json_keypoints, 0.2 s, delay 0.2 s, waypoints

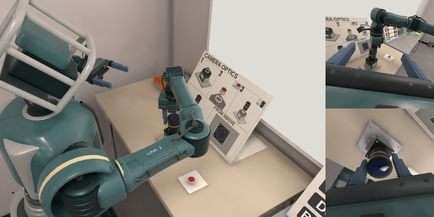R 465 76 121, 0 0 -100, 75 -66 0, 57. L 316 250 280, 59 -80 -7, -81 -59 -4, 110. Base. Camera 17 -680 854, 37 70 -60, 88 -48 -2
{"right": {"points": [464.7, 76.1, 241.0, 436.4, 101.6, 120.9, 494.0, 50.7, 121.1]}, "left": {"points": [245.4, 346.2, 288.2, 263.7, 211.4, 277.4, 368.7, 287.9, 282.2]}, "base": [0.0, 0.0, 0.000]}

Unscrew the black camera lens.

{"right": {"points": [464.3, 75.9, 241.8, 435.8, 83.5, 121.8, 493.5, 68.9, 121.9]}, "base": [-0.5, -0.2, 0.000]}
